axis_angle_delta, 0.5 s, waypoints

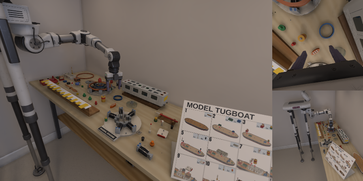R 574 -329 115, 0 -1 -100, 93 -37 0, 76. Base. Camera -35 -945 501, 75 52 -41, 60 -80 8

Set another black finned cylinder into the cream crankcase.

position: 14.1 12.7 0.0; rotation: 0.02 0.00 1.00 17.8
base: 0.0 0.0 0.0
